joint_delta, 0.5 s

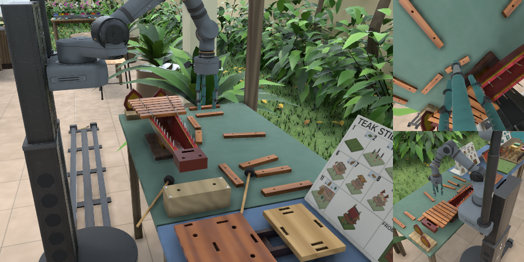R joints 44 -56 47 103 -9 35 9, 543 -23 158, -1 0 -100, -10 -100 0, 56. Torso joints 852. Base. Camera 82 -1355 614, 28 88 -38, 95 -30 0

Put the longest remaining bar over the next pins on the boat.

R369711696181456638430500 B500500500
